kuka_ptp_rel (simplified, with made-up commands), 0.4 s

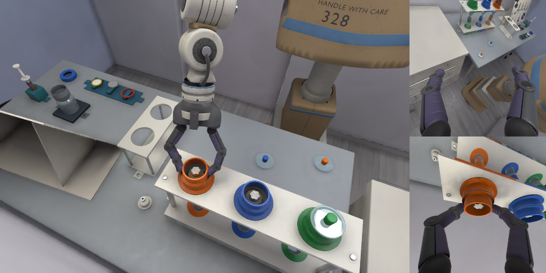R joints 108 29 -107 55 -65 8 22, 625 -330 241, 49 7 -87, -13 99 0, 47, tips 0 -32 146, 0 32 146. L joints 40 135 -42 132 -7 51 -153, 273 339 358, 40 -68 -61, -63 -69 36, 126, tips 0 75 146, 0 -74 147. Torso joints 642. Base. Camera 859 -237 688, -57 -17 -80, -27 96 -2

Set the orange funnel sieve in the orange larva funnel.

R: GRIP(67.7)
R: SET_thumb({thumb_x 0.0, thumb_y -22.9, thumb_z 2.6})
R: SET_index({index_x 0.0, index_y 28.6, index_z 3.8})
